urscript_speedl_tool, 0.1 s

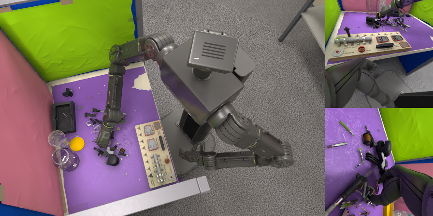R -274 1373 333, -50 86 -1, 2 0 -100, 21, tips 12 16 105, 12 62 106, 5 36 62, -8 34 56, -18 33 50. L 191 1344 303, 8 73 68, 88 -38 30, 81, tips 13 10 103, 18 -89 104, 3 -90 105, -11 -90 102, -24 -88 86. Base. Camera 1385, 4 93 36, 100 -4 0

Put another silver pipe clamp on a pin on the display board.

speedl(in_tool([0.000, 0.000, 0.000, 0.00, 0.00, 0.00]), a=5) # right
rq_move(193) # right
set_thumb([0.000, 0.000, 0.000]) # right
set_index([0.000, 0.000, 0.000]) # right
set_middle([0.000, 0.000, 0.000]) # right
set_ring([0.000, 0.000, 0.000]) # right
set_little([0.000, 0.000, 0.000]) # right
speedl(in_tool([0.000, 0.000, 0.000, 0.00, 0.00, 0.00]), a=5) # left
rq_move(0) # left
set_thumb([0.000, 0.000, 0.000]) # left
set_index([0.000, 0.000, 0.000]) # left
set_middle([0.000, 0.000, 0.000]) # left
set_ring([0.000, 0.000, 0.000]) # left
set_little([0.000, 0.000, 0.000]) # left
set_base([0.000, 0.000, 0.00])
